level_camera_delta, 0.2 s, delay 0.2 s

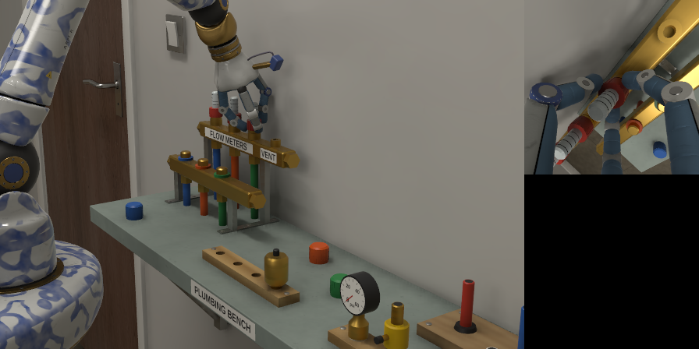R -16 341 1549, 33 92 23, -71 40 -58, 27, tips 0 -19 147, 20 9 147, -20 12 147. Base. Camera 541, 0 28 96, 100 0 0

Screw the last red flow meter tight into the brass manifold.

R500501500533594523481t500515492i479492489m520487489 B500500500
